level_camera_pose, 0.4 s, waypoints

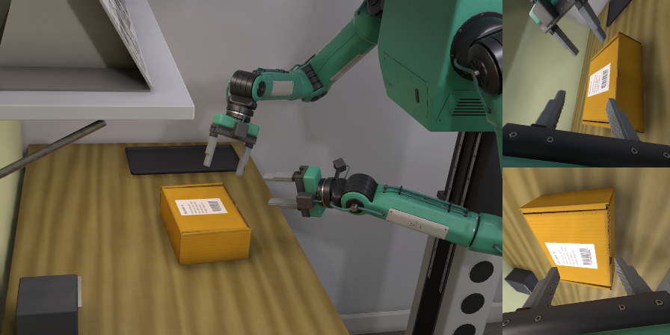R -4 702 1494, -20 88 -43, 89 34 29, 80. L 110 694 1371, -89 23 39, 29 95 10, 60. Base. Camera 862, 4 42 91, 100 -9 0
R499675623480588457589534529080 L528673593411523539529595510060 B500500500

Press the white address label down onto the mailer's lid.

R499664641480588457589534529080 L528674593
